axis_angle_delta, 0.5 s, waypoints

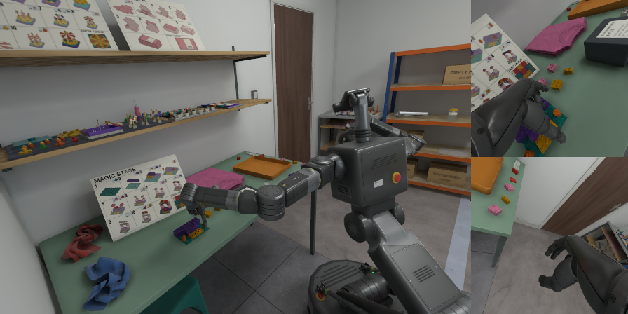R 449 -300 134, 0 0 -100, 100 0 0, 44, tips 15 17 125, 24 76 125, 6 76 125, -10 40 66, -21 39 60. L 248 722 58, 3 -15 -99, -100 5 -4, 69, tips 15 10 124, 18 -104 125, 6 -44 80, -10 -40 66, -21 -39 59. Base. Camera -637 842 648, 89 -30 -34, -35 -93 -9

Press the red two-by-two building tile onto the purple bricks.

right position: 0.0 0.0 0.0; rotation: 0.41 0.91 0.02 0.1; gripper: 4.4; thumb: 0.0 0.0 0.0; index: 0.0 0.0 0.0; middle: 0.0 0.0 0.0; ring: 0.0 0.0 0.0; little: 0.0 0.0 0.0
left position: 0.8 -0.1 0.9; rotation: -0.07 -0.01 1.00 1.0; gripper: 5.4; thumb: 0.0 -1.4 0.0; index: -0.4 0.9 0.0; middle: 0.1 0.1 -0.4; ring: 0.0 0.0 0.0; little: 0.0 0.0 0.0
base: 0.0 0.0 0.0
